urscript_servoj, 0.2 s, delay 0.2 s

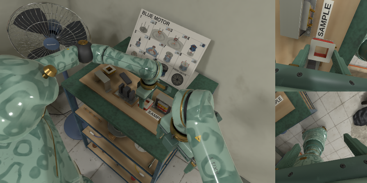R joints 125 49 -87 116 -110 128 -156, 399 -206 293, 0 0 -100, 0 -100 0, 110. L joints 90 21 -82 83 119 -115 28, 537 88 87, 0 1 -100, -95 -31 0, 55. Torso joints 297. Camera 168 -316 823, 39 50 -77, 82 -57 5
servoj([2.1851, 0.8544, -1.5217, 2.0189, -1.9198, 2.2394, -2.7209]) # right
rq_move(0) # right
servoj([1.5639, 0.3638, -1.4278, 1.4552, 2.0733, -2.0148, 0.4923]) # left
rq_move(127) # left
set_torso([0.297])

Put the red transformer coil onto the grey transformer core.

servoj([1.6043, 0.5953, -1.4133, 1.6331, 2.1674, -2.0615, 0.4530]) # left
rq_move(150) # left
